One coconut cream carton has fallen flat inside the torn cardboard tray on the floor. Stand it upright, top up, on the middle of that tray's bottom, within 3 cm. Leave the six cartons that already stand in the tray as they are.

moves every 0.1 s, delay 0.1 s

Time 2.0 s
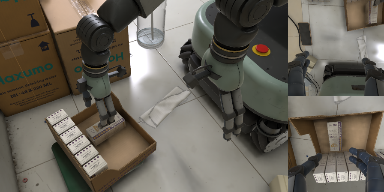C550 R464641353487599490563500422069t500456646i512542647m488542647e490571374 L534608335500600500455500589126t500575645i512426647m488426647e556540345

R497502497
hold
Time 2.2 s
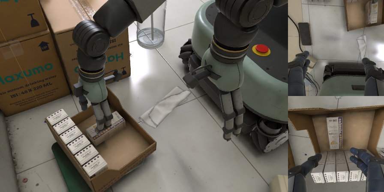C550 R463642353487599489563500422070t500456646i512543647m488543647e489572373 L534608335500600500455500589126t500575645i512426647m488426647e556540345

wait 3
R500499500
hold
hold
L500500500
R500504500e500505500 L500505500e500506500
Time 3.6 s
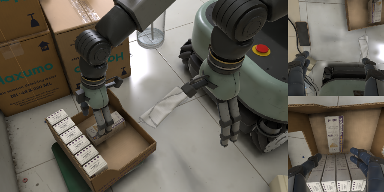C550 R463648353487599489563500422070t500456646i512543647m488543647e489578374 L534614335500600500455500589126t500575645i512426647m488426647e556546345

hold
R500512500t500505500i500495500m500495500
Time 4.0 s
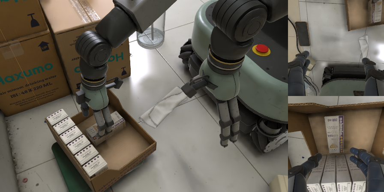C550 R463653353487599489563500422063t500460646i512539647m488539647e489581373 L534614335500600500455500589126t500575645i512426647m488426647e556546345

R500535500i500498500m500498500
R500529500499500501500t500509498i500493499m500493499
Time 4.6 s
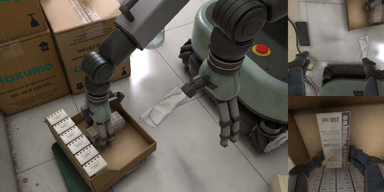C550 R463664353486598489563500422047t500468645i512533646m488533646e489592374 L534614335500600500455500589126t500575645i512426647m488426647e556546345

Rt500493501
Ri500502500m500502500
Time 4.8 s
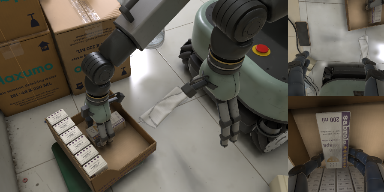C550 R463664353486598489563500422056t500463646i512536647m488536647e489592373 L534614335500600500455500589126t500575645i512426647m488426647e556546345

Rt500499500
Rt500505500i500495500m500495500
hold
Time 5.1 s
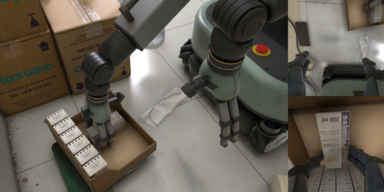C550 R463664353486598489563500422054t500464646i512535647m488535647e489592373 L534614335500600500455500589126t500575645i512426647m488426647e556546345

Rt500505500i500495500m500495500
Rt500505500i500494500m500494500
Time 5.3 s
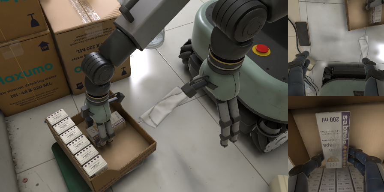C550 R463664353486598489563500422049t500466646i512532647m488532647e489592373 L534614335500600500455500589126t500575645i512426647m488426647e556546345

Rt500505500i500494500m500494500
Rt500502499i500499499m500499499
Rt500505499i500497499m500497499
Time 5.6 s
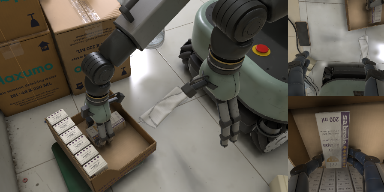C550 R463664353486598489563500422046t500468646i512531647m488531647e489592373 L534614335500600500455500589126t500575645i512426647m488426647e556546345

R500500501t500506498i500496498m500496498
R500496500i500495499m500495499
R500490500
R499482499
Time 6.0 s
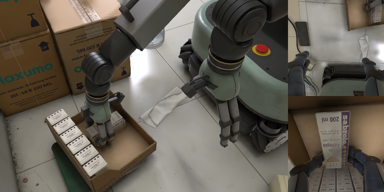C550 R463663353486598489563500422046t500468645i512531647m488531646e489591373 L534614335500600500455500589126t500575645i512426647m488426647e556546345

R499475499
R498470499
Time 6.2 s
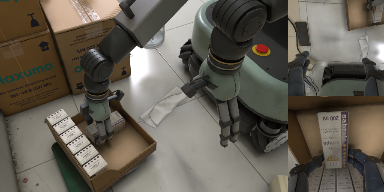C550 R463659353486598489563500422046t500468645i512531647m488531646e489588373 L534614335500600500455500589126t500575645i512426647m488426647e556546345

R498467498
R498469498
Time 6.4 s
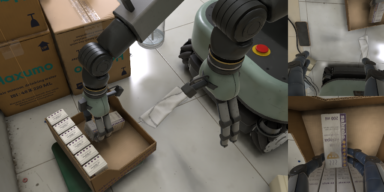C550 R463654352486598489563500422046t500468645i512531647m488531646e489583373 L534614335500600500455500589126t500575645i512426647m488426647e556546345

R499472499
R499479499
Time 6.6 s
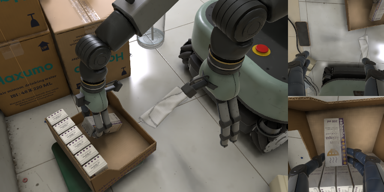C550 R462649352486598489563500422046t500468645i512531647m488531646e489579373 L534614335500600500455500589126t500575645i512426647m488426647e556546345

hold
hold
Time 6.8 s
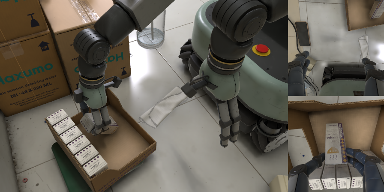C550 R462646352486598489563500422046t500468645i512531647m488531646e489576373 L534614335500600500455500589126t500575645i512426647m488426647e556546345

hold
R500499500
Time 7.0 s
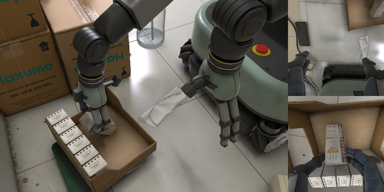C550 R462646352486598489563500422046t500468645i512531647m488531646e489576373 L534614335500600500455500589126t500575645i512426647m488426647e556546345

hold
R500498500499499501500t500508499i500494499m500495499
R504493499494497505500t500514497i500489498m500490498
R508489498489494509500t500521494i500484496m500485496
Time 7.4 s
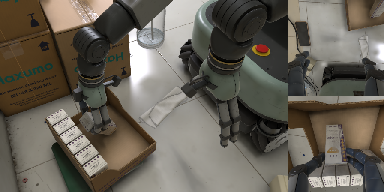C550 R462645352485598487564499423045t500468645i512531647m488531646e490576374 L534614335500600500455500589126t500575645i512426647m488426647e556546345

R511487497485491512500m500484496
R511490496484490513500i500483496
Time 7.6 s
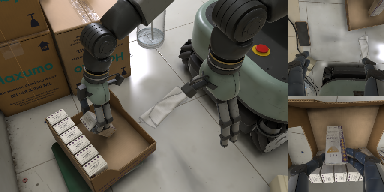C550 R464643351479595478568498426044t500469645i512531647m488530646e495575379 L534614335500600500455500589126t500575645i512426647m488426647e556546345

R511493496483490514500
R511497496483490514500
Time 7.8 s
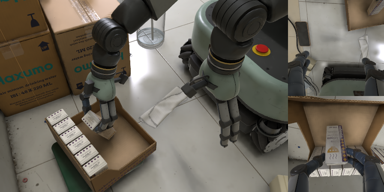C550 R466642350473591467572496431044t500469645i512530647m488530646e500576384 L534614335500600500455500589126t500575645i512426647m488426647e556546345

R511499497483490514500
R510501498483490513500
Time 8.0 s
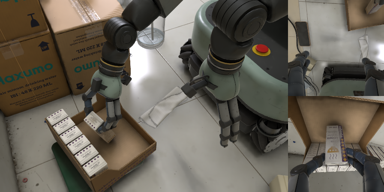C550 R468642349468584456577496436044t500469645i512530647m488530646e505579389 L534614335500600500455500589126t500575645i512426647m488426647e556546345

R508503499484490513500
R505505500485491513500
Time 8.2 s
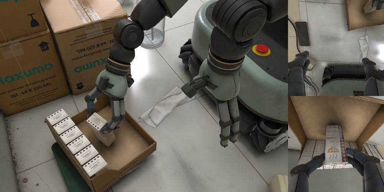C550 R469642348465577446581496441044t500469645i512530647m488530646e508583394 L534614335500600500455500589126t500575645i512426647m488426647e556546345

R502508501489494510500
R500510501
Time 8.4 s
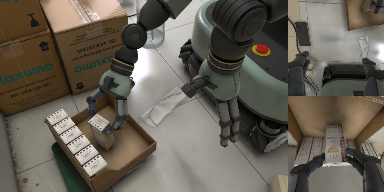C550 R470644348462570439584497445044t500469645i512530647m488530646e510587397 L534614335500600500455500589126t500575645i512426647m488426647e556546345

R500507500
R500503500
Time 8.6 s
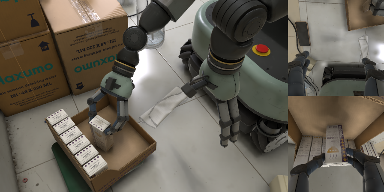C550 R469645348461568437584498446044t500469645i512530647m488530646e510589398 L534614335500600500455500589126t500575645i512426647m488426647e556546345

hold
hold
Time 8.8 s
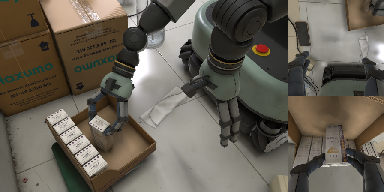C550 R469645348461568437584498446045t500469645i512531647m488531646e510590398 L534614335500600500455500589126t500575645i512426647m488426647e556546345

Rt500516496i500487497m500488498
R500501500t500506499i500495499m500495499 L500499500
Rt500499500i500501500m500501500
R500499500t500497500i500503500m500503500
R501496501t500495500i500504500m500504500
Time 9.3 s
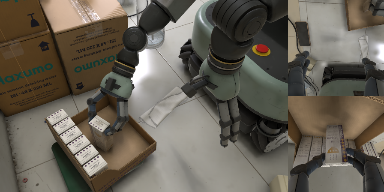C550 R469645348461568437584498446048t500467645i512532647m488532646e510590398 L534614335500600500455500589126t500575645i512426647m488426647e556546345

R502491503t500484500i500515500m500515500
R504482507t500481500i500518500m500518500
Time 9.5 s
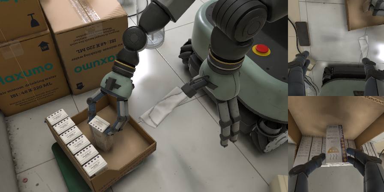C550 R470644348461568437584498446056t500463645i512536647m488536647e510589398 L534614335500600500455500589126t500575645i512426647m488426647e556546345

R507471511t500486500i500514500m500515500
R510458516
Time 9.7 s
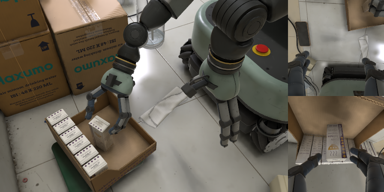C550 R471640350461568437584498446080t500451646i512548647m488548647e511585400 L534614335500600500455500589126t500575645i512426647m488426647e556546345

R512450519m500502500
R511450519
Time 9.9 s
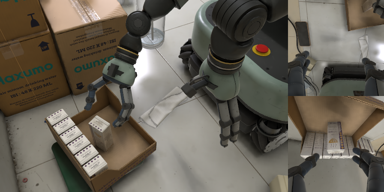C550 R473632353461568437584498446083t500449645i512549647m488550647e514577403 L534614335500600500455500589126t500575645i512426647m488426647e556546345

R510456516
R506471510
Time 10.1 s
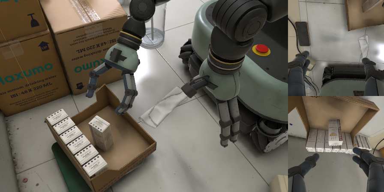C550 R475624356462568438584498446083t500449645i512550647m488550647e517570406 L534614335500600500455500589126t500575645i512426647m488426647e556546345

hold
hold
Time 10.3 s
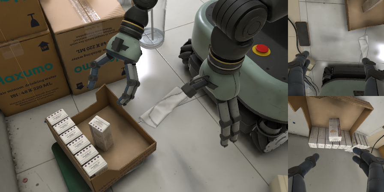C550 R475620357462568438584498446083t500449645i512550647m488550647e518567407 L534614335500600500455500589126t500575645i512426647m488426647e556546345

hold
hold
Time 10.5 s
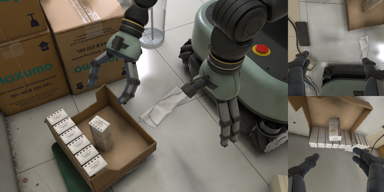C550 R475620357462568437584498446083t500449645i512550647m488550647e517567407 L534614335500600500455500589126t500575645i512426647m488426647e556546345

hold
hold
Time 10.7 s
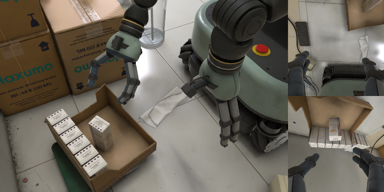C550 R475620357462568437584498446083t500449645i512550647m488550647e517567407 L534614335500600500455500589126t500575645i512426647m488426647e556546345

hold
hold
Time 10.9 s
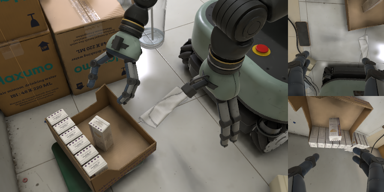C550 R475620357462568437584498446083t500449645i512550647m488550647e517567407 L534614335500600500455500589126t500575645i512426647m488426647e556546345

hold
hold
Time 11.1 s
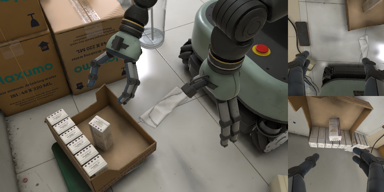C550 R475620357462568437584498446083t500449645i512550647m488550647e517567407 L534614335500600500455500589126t500575645i512426647m488426647e556546345

done
